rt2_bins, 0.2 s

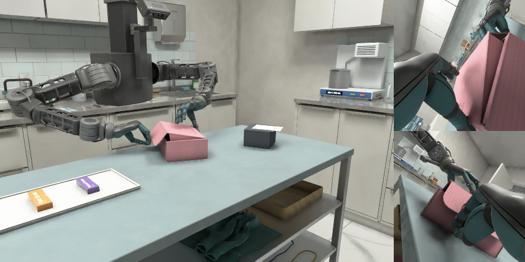R 393 -354 38, 53 46 -71, 54 47 70, 0, tips 14 40 121, 21 49 125, 4 46 124, -12 51 121. L 522 -250 93, 35 -57 -74, 24 82 -52, 96, tips 12 13 122, 22 -105 124, 4 -106 125, -13 -107 121. Base. Camera 1095 -1265 356, -45 86 -24, 89 46 -1

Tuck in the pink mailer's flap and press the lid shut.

0 131 131 142 125 130 128 255 128 125 128 128 132 129 127 132 128 128 131 128 129 131 132 109 134 128 22 129 127 128 128 128 128 128 128 128 128 128 128 128 128 128
